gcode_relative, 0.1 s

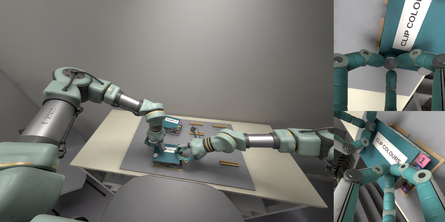R 395 -5 88, 0 77 -64, 0 -64 -77, 4, tips 0 -11 147, 8 5 146, -9 5 146. L 427 110 82, -1 1 -100, -72 -69 0, 21, tips 0 20 132, 16 -8 132, -17 -6 132. Base. Camera 109 12 625, 74 11 -67, 15 -99 0

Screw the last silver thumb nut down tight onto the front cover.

T1 G91 G1 X0.1 Y0.6 Z1.2 A0.0 B0.0 C0.0 S10.8
T2 G91 G1 X0.0 Y0.0 Z0.0 A0.0 B0.0 C0.0 S30.3
T2 M100 (index) 1.9 -0.5 0.0
T2 M100 (middle) -0.9 -1.6 0.0
